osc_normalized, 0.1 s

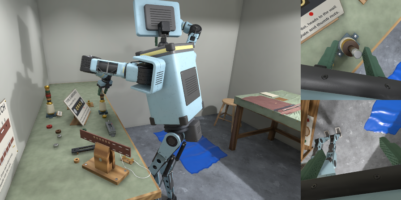R 326 -427 542, 0 0 -100, 0 -100 0, 110. L 561 62 172, 42 -4 -91, -11 -99 -1, 50. Base. Camera -532 1085 625, 50 -80 -33, -84 -54 2

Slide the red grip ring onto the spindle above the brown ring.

[0.000, 0.000, 0.000, 0.000, 0.000, 0.000, -1.00, -0.027, 0.015, 0.039, 0.000, -0.002, -0.014, 0.10, 0.000, 0.000, 0.000]
